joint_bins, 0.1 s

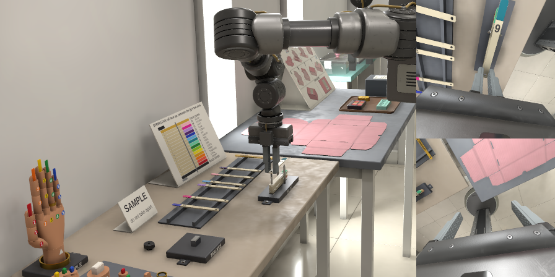R joints 139 18 -124 139 -46 21 -155, 356 -150 296, 0 0 -100, 0 -100 0, 110. L joints 99 47 -124 127 -64 -11 -90, 394 315 85, 0 0 -100, -97 -24 0, 11. Torso joints 764. Camera -532 1737 665, 60 -75 -28, -79 -61 -6

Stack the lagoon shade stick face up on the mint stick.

128 128 128 128 128 128 128 255 127 128 128 128 128 127 127 1 128
